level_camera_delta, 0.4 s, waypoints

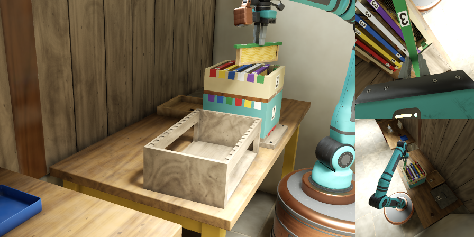R 324 187 1520, 0 100 0, 58 0 -82, 19. Camera 609, 1 32 95, 100 -3 0

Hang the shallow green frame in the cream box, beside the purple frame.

R570523573501445500481
